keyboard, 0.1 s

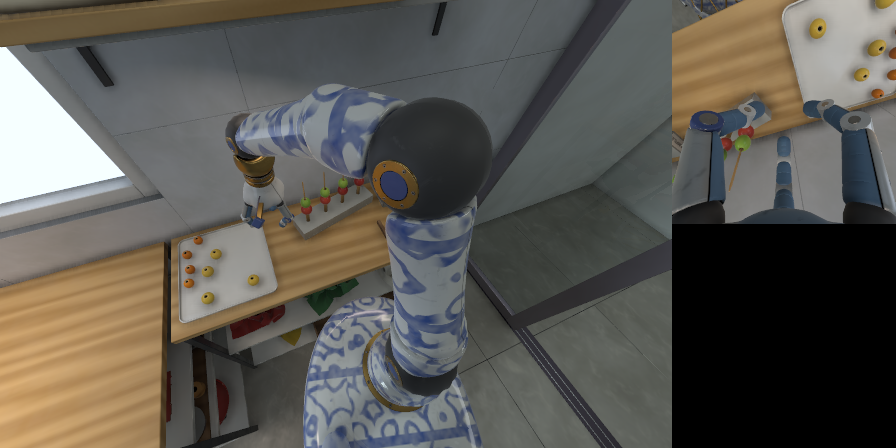R -167 505 384, -7 100 6, -89 -9 45, 51, tips 0 -33 146, 29 17 147, -29 16 146. Base. Camera 698, 0 81 58, 100 0 0

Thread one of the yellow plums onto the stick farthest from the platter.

> a11 f14 s16 q3 l1 x1
